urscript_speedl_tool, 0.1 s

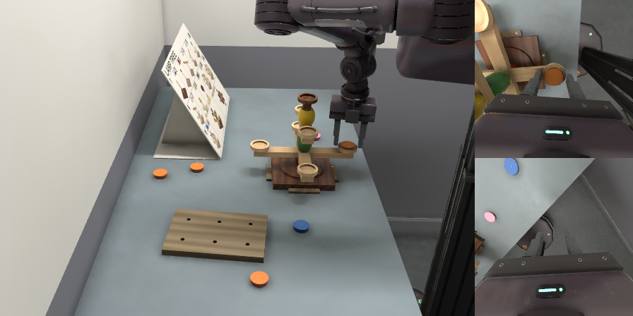R 407 592 1570, 0 100 0, 66 0 75, 43. L 292 660 1194, 1 100 3, 98 0 -19, 51. Base. Camera 764, 0 51 86, 100 -1 0

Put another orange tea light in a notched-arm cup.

speedl(in_tool([0.000, 0.000, 0.000, 0.00, 0.00, 0.00]), a=5) # right
rq_move(155) # right
speedl(in_tool([-0.040, 0.006, -0.086, 0.00, 0.00, 0.00]), a=5) # left
rq_move(137) # left
set_base([0.000, 0.000, 0.00])
